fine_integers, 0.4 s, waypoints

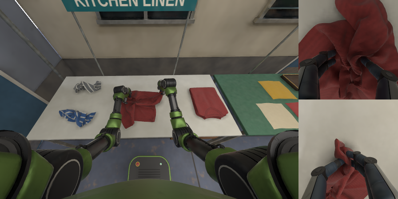R 680 -118 922, 17 -10 -98, -82 -56 -9, 0, tips 0 -12 143, 12 3 146, -12 3 145. L 672 212 821, 4 8 -100, 89 -45 0, 60, tips 0 40 145, 12 -38 147, -12 -38 147. Base. Head 0 55. Camera 107 0 1632, 57 0 -82, 0 -100 0
68027,-11755,92212,27558,-14645,3060,0,0,-1162,14296,1152,251,14635,-1151,320,14521,67204,21153,82077,-26285,-16264,-1208,6028,0,3955,14537,1152,-3782,14690,-1151,-3783,14659,0,0,0,-1,9596

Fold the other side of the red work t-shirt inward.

68023,-11762,92226,27555,-14654,3062,0,0,1501,12660,1152,-2217,13138,-1151,-1731,13323,66538,22032,84961,-26613,-15257,-1902,6012,0,3937,14535,1151,-3842,14671,-1151,-3811,14636,0,-15,-2,-7,9569
